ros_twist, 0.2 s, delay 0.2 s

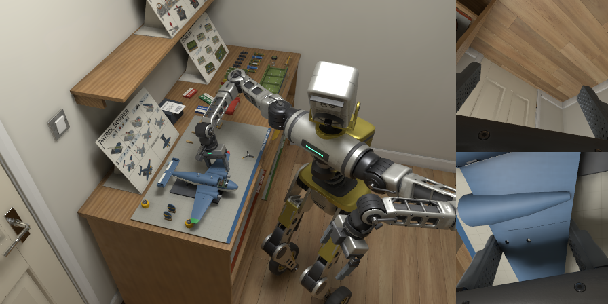R 238 -386 57, -14 22 -97, 51 -82 -26, 69. L 359 281 271, 29 -17 -94, 50 86 0, 110. Base. Camera 951 564 1228, -47 -58 -67, -76 65 -3

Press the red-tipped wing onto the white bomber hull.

right_twist: {linear: {x: 0.000, y: 0.000, z: 0.000}, angular: {x: 0.00, y: 0.00, z: 0.00}}
right_gripper: {position: 0.064}
left_twist: {linear: {x: 0.000, y: 0.000, z: 0.000}, angular: {x: 0.00, y: 0.00, z: 0.00}}
left_gripper: {position: 0.110}
cmd_vel: {linear: {x: 0.000, y: 0.000}, angular: {z: 0.00}}
